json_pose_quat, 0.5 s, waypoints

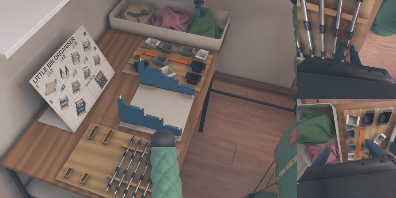R 561 -690 259, 0 0 -100, 0 100 0, 110. L 618 112 30, 0 1 -100, -98 18 0, 22. Camera 554 723 1105, 12 -67 -73, -98 -18 0
{"right": {"position": [0.561, -0.690, 0.259], "rotation": [0.002, 0.000, -1.000, -0.001], "gripper": 0.110}, "left": {"position": [0.618, 0.112, 0.030], "rotation": [0.000, -0.639, 0.769, 0.003], "gripper": 0.022}}

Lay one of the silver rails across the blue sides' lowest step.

{"right": {"position": [0.559, -0.690, 0.259], "rotation": [0.001, -0.001, -1.000, -0.001]}, "left": {"position": [0.617, 0.112, 0.027], "rotation": [0.001, -0.639, 0.769, 0.003], "gripper": 0.000}}
